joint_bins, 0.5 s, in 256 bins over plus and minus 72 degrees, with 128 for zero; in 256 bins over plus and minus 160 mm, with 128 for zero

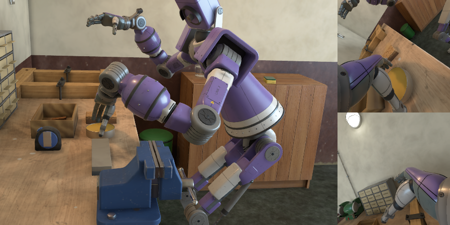R joints 54 57 18 123 -94 53 -125, 500 -240 312, 37 86 -35, 89 -22 41, 96, tips 15 -12 123, 21 106 124, 4 106 125, -13 107 122. L joints 64 52 -13 103 90 -90 -67, 500 262 23, 28 0 -96, -1 100 0, 96, tips 15 19 119, 21 -113 120, 4 -114 121, -13 -114 118. Torso joints 358. Camera 484 1456 438, -16 -94 -29, -99 16 5

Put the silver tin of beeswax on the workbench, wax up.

128 128 128 128 128 128 128 255 128 128 128 128 128 128 128 128 128 128 128 128 139 130 129 130 133 120 135 253 128 128 128 128 128 128 128 128 128 128 128 128 128
